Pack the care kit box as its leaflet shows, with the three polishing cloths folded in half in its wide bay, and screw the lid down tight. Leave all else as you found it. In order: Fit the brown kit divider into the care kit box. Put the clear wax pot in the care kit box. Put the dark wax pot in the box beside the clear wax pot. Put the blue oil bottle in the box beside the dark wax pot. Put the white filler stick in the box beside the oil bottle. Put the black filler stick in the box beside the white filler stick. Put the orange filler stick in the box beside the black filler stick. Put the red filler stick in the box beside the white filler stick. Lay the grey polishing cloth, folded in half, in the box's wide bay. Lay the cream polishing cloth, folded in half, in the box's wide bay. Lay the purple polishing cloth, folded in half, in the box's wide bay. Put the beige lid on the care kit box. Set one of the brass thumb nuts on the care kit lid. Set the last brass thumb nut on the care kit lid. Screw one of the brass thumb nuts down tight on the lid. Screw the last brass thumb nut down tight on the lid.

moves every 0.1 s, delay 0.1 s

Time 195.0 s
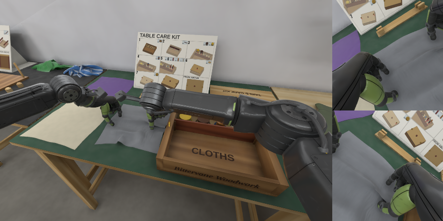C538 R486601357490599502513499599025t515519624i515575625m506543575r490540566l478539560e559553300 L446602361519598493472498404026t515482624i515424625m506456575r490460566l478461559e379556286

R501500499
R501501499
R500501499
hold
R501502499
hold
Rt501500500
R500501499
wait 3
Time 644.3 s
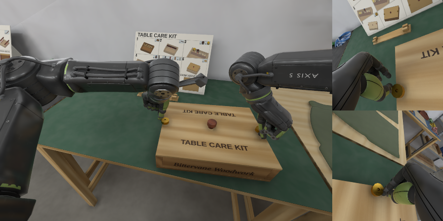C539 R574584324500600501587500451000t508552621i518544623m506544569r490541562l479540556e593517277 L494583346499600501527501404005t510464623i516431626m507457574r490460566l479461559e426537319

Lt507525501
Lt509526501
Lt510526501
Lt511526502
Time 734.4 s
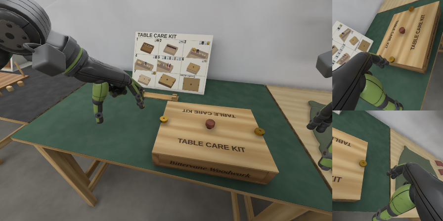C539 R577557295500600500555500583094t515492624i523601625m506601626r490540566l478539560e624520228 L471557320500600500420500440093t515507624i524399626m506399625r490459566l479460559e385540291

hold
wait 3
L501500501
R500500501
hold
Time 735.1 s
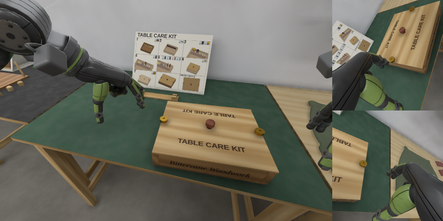C539 R577557295500600500555500584094t515492624i523601625m506601626r490540566l478539560e624520228 L471557320500600500420500440093t515507624i524399626m506399625r490459566l479460559e385540291

L500499500
hold
hold
hold
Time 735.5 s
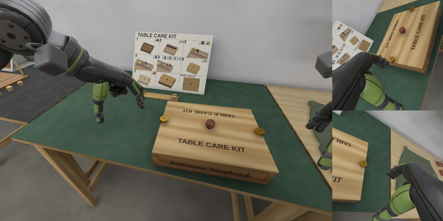C539 R577557295500600500555500584094t515492624i523601625m506601626r490540566l478539560e624520228 L471557320500600500420500440093t515507624i524399626m506399625r490459566l479460559e385540291

hold
hold
hold
hold
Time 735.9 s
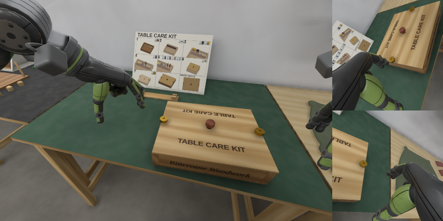C539 R577557295500600500555500584094t515492624i523601625m506601626r490540566l478539560e624520228 L471557320500600500420500440093t515507624i524399626m506399625r490459566l479460559e385540291

done
